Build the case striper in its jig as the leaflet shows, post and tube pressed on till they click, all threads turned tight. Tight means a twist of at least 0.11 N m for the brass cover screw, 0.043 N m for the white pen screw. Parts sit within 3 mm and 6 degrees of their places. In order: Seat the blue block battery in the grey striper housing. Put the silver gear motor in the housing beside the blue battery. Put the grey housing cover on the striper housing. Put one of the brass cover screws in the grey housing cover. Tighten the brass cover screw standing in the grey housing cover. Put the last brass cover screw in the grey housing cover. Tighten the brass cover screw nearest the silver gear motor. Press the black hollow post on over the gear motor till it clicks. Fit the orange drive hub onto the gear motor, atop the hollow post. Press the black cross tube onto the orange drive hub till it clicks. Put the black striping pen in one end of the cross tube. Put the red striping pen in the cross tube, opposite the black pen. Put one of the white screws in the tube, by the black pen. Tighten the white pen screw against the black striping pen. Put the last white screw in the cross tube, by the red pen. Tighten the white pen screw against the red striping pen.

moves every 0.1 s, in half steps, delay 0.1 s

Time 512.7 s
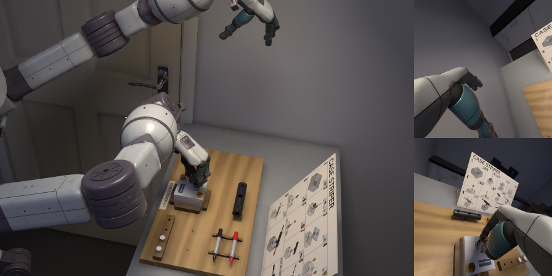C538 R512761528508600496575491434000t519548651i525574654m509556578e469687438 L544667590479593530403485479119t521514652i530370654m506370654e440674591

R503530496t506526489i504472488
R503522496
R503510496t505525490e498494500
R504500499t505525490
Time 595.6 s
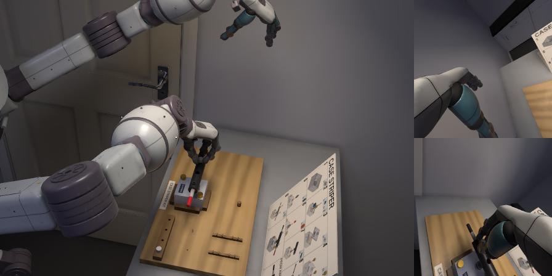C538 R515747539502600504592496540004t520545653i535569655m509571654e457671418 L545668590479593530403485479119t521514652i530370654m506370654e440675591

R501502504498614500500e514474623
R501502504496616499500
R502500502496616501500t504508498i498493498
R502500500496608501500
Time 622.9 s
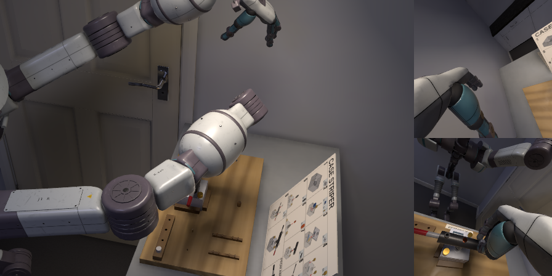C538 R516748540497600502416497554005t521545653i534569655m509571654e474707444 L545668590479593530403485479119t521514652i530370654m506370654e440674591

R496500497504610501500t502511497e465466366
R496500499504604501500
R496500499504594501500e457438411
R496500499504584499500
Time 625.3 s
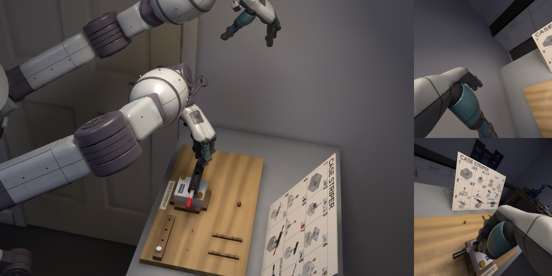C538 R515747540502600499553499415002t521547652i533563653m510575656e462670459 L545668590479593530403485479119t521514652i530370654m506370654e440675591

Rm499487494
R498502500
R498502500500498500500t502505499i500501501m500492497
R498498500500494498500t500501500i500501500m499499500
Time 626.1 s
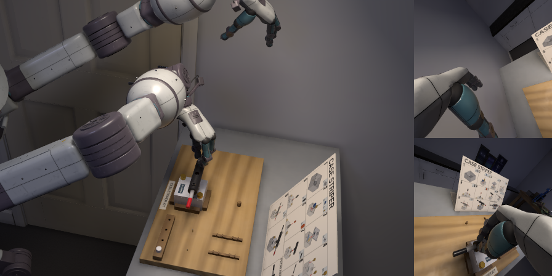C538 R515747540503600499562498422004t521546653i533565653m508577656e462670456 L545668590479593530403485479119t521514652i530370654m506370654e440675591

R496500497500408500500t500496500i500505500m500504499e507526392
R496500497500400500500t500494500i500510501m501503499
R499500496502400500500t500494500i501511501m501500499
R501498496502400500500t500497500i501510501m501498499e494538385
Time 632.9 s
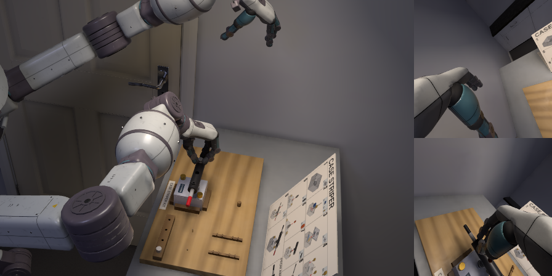C538 R515748539503600503595496530007t522543654i534571655m509570655e463685417 L545668590479593530403485479119t521514652i530370654m506370654e440675591

R500504502500584502500t501513496i499496498m500494497
R502502502500596502500t502513496m500493497e509468607
R502500502498598502500t504511496
R502498502496598499500e505482617
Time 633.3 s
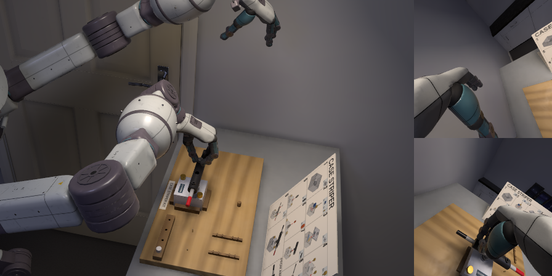C538 R515748540502600502597498476004t518546652i534570654m509570654e465679433 L545668590479593530403485479119t521514652i530370654m506370654e440675591

R502498502498596500500t507511497
R502498502498580500500t509510498
R502498502498558502500m499491496e502506565
R500498500498532502500
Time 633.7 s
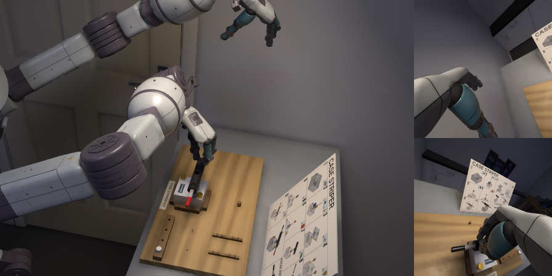C538 R515748540502600500564499423003t517546652i534568653m510572655e466679452 L545668590479593530403485479119t521514652i530370654m506370654e440675591

hold
Rt510511497
hold
Rt508508498m499493497
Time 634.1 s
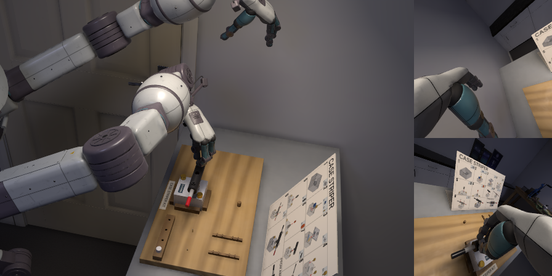C538 R515748540501600499553498415003t518546652i534569654m509570655e466679457 L545668590479593530403485479119t521514652i530370654m506370654e440675591

Rt502503499i500499499m500498499
R500498500500502500500t499500500i500501500m500501500
Rt499500500
Rt500499500i500501500m500501500
Ri500501500m500501500
Rt500497500i500503500m500503500
Rt502493500i500508500m500508499
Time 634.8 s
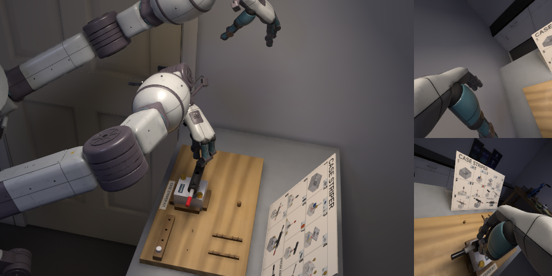C538 R515748540501600499552498415008t517543653i535572654m509573655e466679457 L545668590479593530403485479119t521514652i530370654m506370654e440675591

Rt503494500i499508500
Ri499504501m500504500
R500498500t502499500
R499488496500498500500m500499500
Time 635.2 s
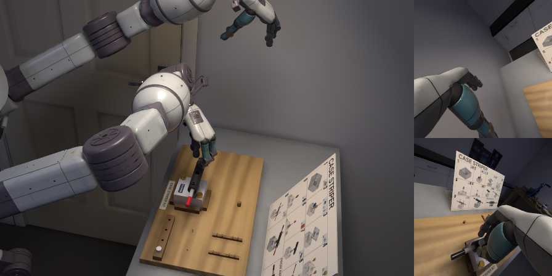C538 R515747540501600499552498415022t520537653i534579655m509580655e466679457 L545668590479593530403485479119t521514652i530370654m506370654e440675591

R496478489500496498500
R490476476500492498500
R484484463500488498500
R477496445500482500500
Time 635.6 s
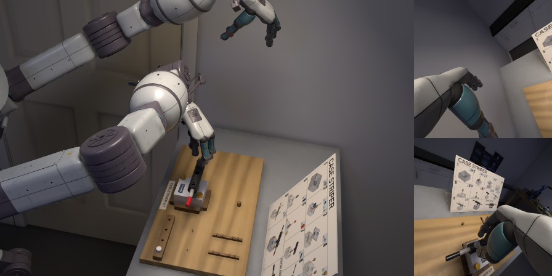C538 R514744537503600499555498417021t521537653i534578655m509579654e465677454 L545668590479593530403485479119t521514652i530370654m506370654e440675591

R472504430500476500500
R468508417500472500500e483492389
R465510410498468498500e477492382
R464512406498468498500e471500377
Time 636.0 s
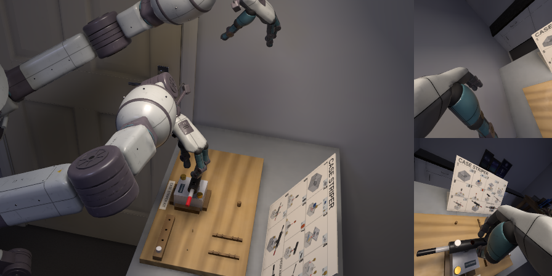C538 R508744522504600500569497428021t521537653i534578655m509579654e463675435 L545668590479593530403485479119t521514652i530370654m506370654e440675591

R462516406498468500500e466506374
R464520408498468500500
R465524410498468500500
R465534412498470500500
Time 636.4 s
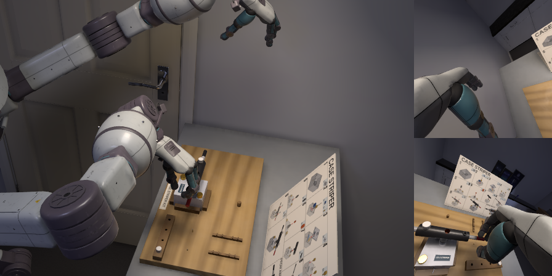C538 R501748503506600499584495446021t521537653i534578655m509579654e457676410 L545668590479593530403485479119t521514652i530370654m506370654e440675591

R466540417498472500500
R469546423498474500500e460562395
R474548430500476500500e459572401
R477546437500478500500
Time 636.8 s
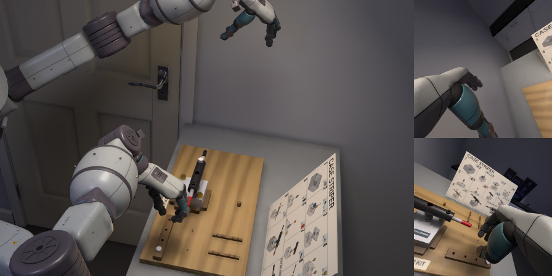C538 R494756487507600499593493464021t521537653i534578655m509579654e448686387 L545668590479593530403485479119t521514652i530370654m506370654e440675591

R478542443498480500500
R479538449498482500500
R482534456500484500500
R489520472
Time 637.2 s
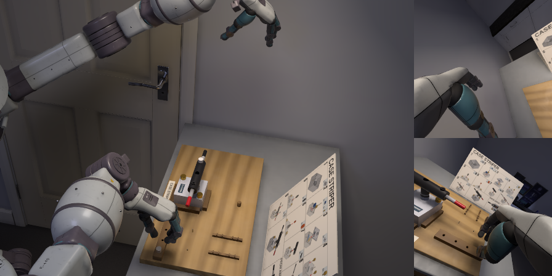C538 R489765475508600500597492478021t521537653i534578655m509579654e439697370 L545668590479593530403485479119t521514652i530370654m506370654e440675591

hold
hold
R502500502498500500500
hold
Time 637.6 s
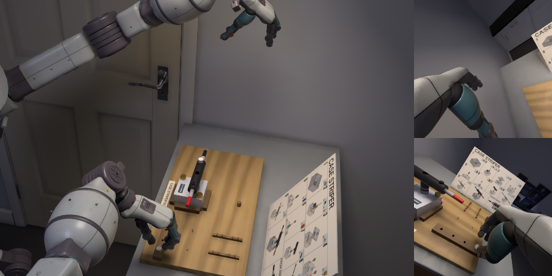C538 R489767473508600500598492480021t521537653i534578655m509579654e435700366 L545668590479593530403485479119t521514652i530370654m506370654e440675591

R500500500
hold
hold
R498512500
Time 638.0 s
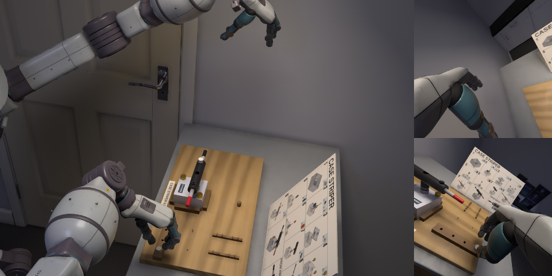C538 R489766473508600500598492480021t521537653i534578655m509579654e435700366 L545668590479593530403485479119t521514652i530370654m506370654e440675591

R496522499e502500502
R496528499e504504503
R498526502500498500500
R498524502
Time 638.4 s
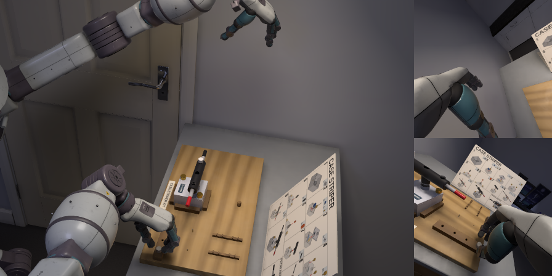C538 R488771473508600499598492480021t521537653i534578655m509579654e436700366 L545668590479593530403485479119t521514652i530370654m506370654e440675591

R498518500
R500510500
hold
hold
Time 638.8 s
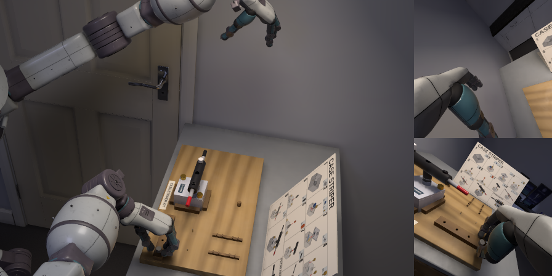C538 R488774473508600499598492481021t521537653i534578655m509579654e436702366 L545668590479593530403485479119t521514652i530370654m506370654e440675591

hold
Rt501502501i500496500m500497500
R502500500t501504501i500494500m500495500
Ri500494500m500495500
Rt500506500i500494500m500495500
Rt500506500i500494500m500495500
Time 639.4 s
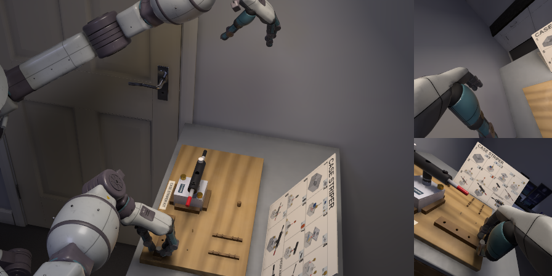C538 R488774473508600499598492481013t521540654i534573655m509575654e436702366 L545668590479593530403485479119t521514652i530370654m506370654e440675591

Rt500506500i500494500m500495500
Rt500502499i500498499m500499500
R500502500t500506498i499497499m500498499
Rt501510497i499496498m500497498
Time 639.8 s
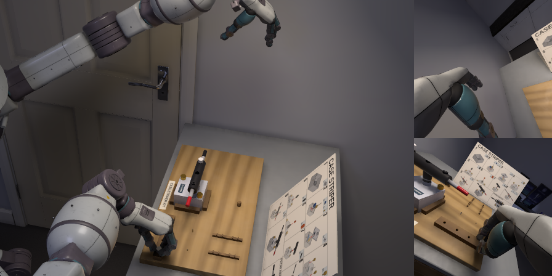C538 R488774473508600499598492481007t521543654i534569656m509571655e436702366 L545668590479593530403485479119t521514652i530370654m506370654e440675591

Rt501512497i499495498m499496498
hold
Ri499495498
hold
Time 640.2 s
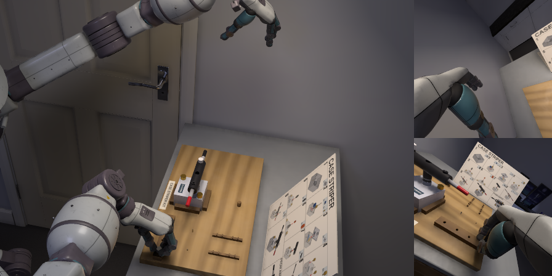C538 R488774473508600499598492481005t521544654i534569655m509571655e436702366 L545668590479593530403485479119t521514652i530370654m506370654e440675591

R502498500t502510497m500495498
R502486502500498500500
R503474507500494500500
R508464514500484500500
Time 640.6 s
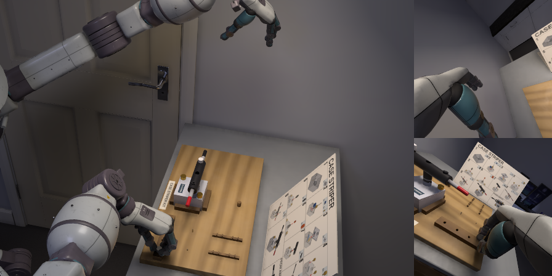C538 R488773473508600499598492481005t521544654i534568655m509571655e436702366 L545668590479593530403485479119t521514652i530370654m506370654e440675591

R514460525500474502500e491482496
R520456538500460502500e490480498
R526450549500448502500e494496497
R530446558500438502500e502514498
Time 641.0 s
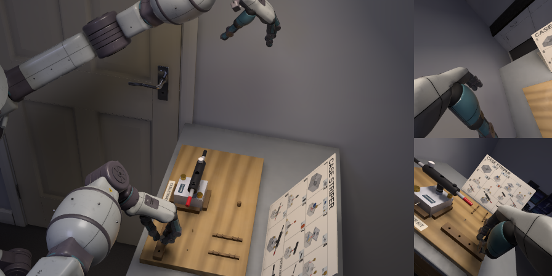C538 R490765478507600500600493499004t522545654i534568655m509571655e435699366 L545668590479593530403485479119t521514652i530370654m506370654e440675591

R536446561500434502500
R537446564502430502500
R537448568502428502500
R537452568504428501500e525490529
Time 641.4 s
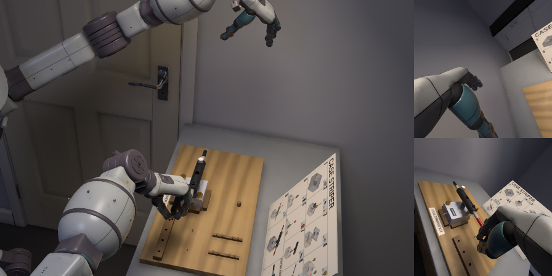C538 R497754490505600502590495543004t522545653i534568655m509571655e437699367 L545668590479593530403485479119t521514652i530370654m506370654e440675591

R537458568504428501500
R535464563504432501500
R534470561504436501500
R529478554504442499500
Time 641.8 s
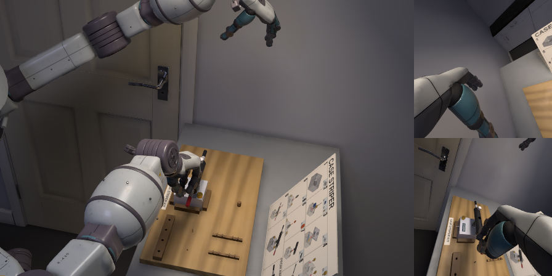C538 R504745504503600504558495581004t522545653i534568655m509571655e444698375 L545668590479593530403485479119t521514652i530370654m506370654e440675591

R524484545504450499500
R518494534504462501500e533516541
R514502525502472500500
R507502516
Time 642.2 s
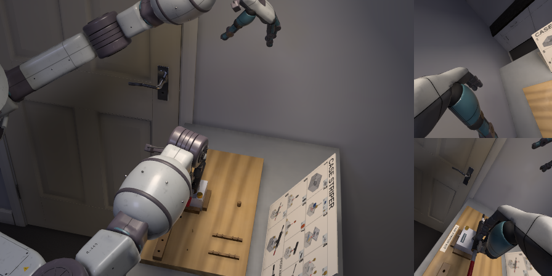C538 R509741514501600508526493596004t522545653i534568655m509571655e453702385 L545668590479593530403485479119t521514652i530370654m506370654e440675591

hold
R500500500500500500500
hold
hold
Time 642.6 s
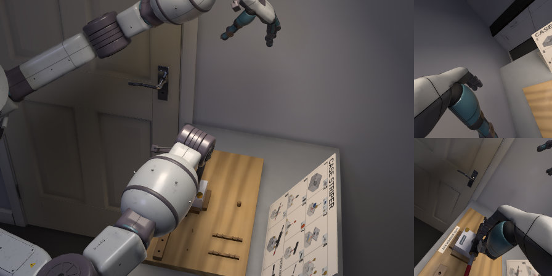C538 R510742516501600508520492598004t522545653i534568655m509571655e454703388 L545668590479593530403485479119t521514652i530370654m506370654e440675591

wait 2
R498502500
hold
R500502500
Rt500509497
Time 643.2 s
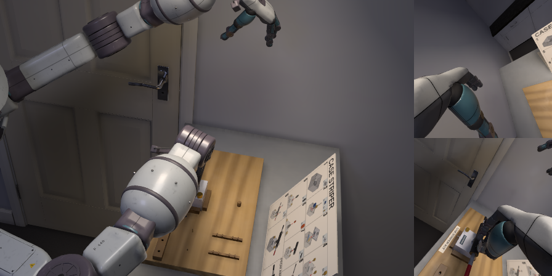C538 R510742516501600508520492598004t522545653i534568655m509571655e454703387 L545668590479593530403485479119t521514652i530370654m506370654e440675591

hold
hold
R502504498502500500500
R505506497506498503500
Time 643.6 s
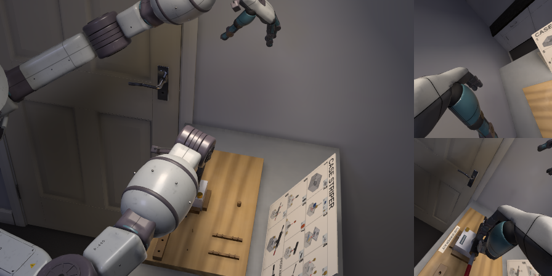C538 R510742516501600508520492598004t521545653i534568655m509571655e454703388 L545668590479593530403485479119t521514652i530370654m506370654e440675591

R505508495
R503508496
R502508498
R500510500
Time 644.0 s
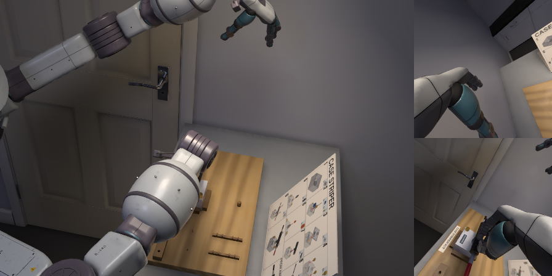C538 R511744515499599510519490598004t521545653i534568655m509571655e454706387 L545668590479593530403485479119t521514652i530370654m506370654e440675591

R500510500
R500510500
R500510500
R500510500
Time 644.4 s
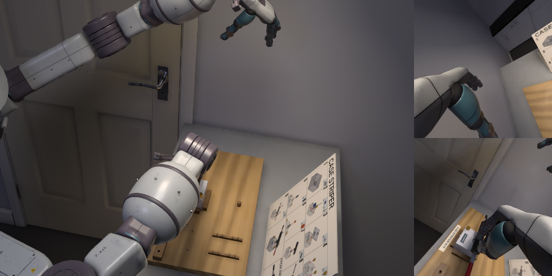C538 R511746515499599510519490598004t521545653i534568655m509571655e455707387 L545668590479593530403485479119t521514652i530370654m506370654e440675591

R500508500
hold
hold
R500502502502522500500e488482488
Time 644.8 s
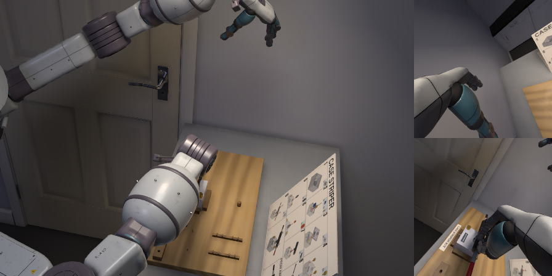C538 R511747515499599510519490598004t521545653i534568655m509570654e455707386 L545668590479593530403485479119t521514652i530370654m506370654e440675591

R498500502502542500500
R496500501500558500500
R496500501500564500500
R498500502500566498500
